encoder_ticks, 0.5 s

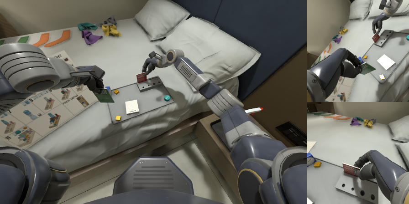R joints 10 68 -59 51 75 -51 12, 661 54 286, -14 49 -86, 92 39 8, 0, tips 15 39 124, 24 53 125, 7 52 125, -10 40 63, -21 40 57. L joints 67 92 -60 130 73 -93 61, 401 214 427, 7 0 -100, -100 -3 -7, 0, tips 15 -38 124, 24 -51 125, 6 -52 125, -11 -43 56, -22 -42 51. Torso joints 257. Base. Head 0 54. Camera 106 1 756, 58 0 -82, 0 -100 0
2162,2817,1373,2626,2905,1463,2180,0,15,39,124,24,53,125,7,52,125,-10,40,63,-21,40,57,2814,3091,1364,3532,2884,990,2745,0,15,-38,124,24,-51,125,6,-52,125,-11,-43,56,-22,-42,51,257,0,0,2048,2047,2667

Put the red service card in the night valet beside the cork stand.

2171,2841,1358,2639,2919,1452,2201,0,17,52,119,22,45,122,5,45,122,-10,40,58,-21,41,54,2814,3092,1366,3532,2885,989,2745,0,18,-52,119,22,-43,122,5,-47,123,-10,-42,56,-21,-41,52,257,0,0,2048,2047,2667
